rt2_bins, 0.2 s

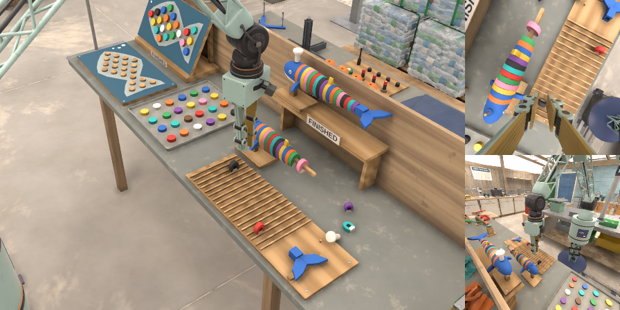R 712 -462 134, 0 -1 -100, -98 18 0, 21. Base. Camera -346 -917 1027, 70 33 -63, 43 -90 0

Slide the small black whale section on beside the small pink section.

0 127 140 111 127 128 99 225 128 128 128
